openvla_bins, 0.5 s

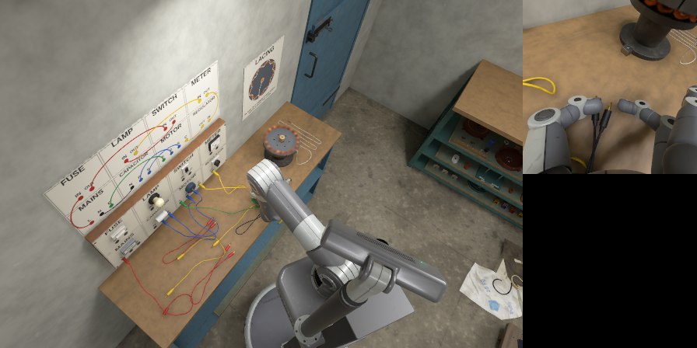R 23 76 1774, -7 -32 94, 99 -16 2, 23, tips 0 -23 156, 30 125 157, 0 22 160, -30 125 157. Base. Camera 2381, 7 -53 -85

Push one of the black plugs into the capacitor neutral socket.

128 128 128 128 128 128 39 128 127 129 128 128 128 128 128 128 128 128 128 128 128 128
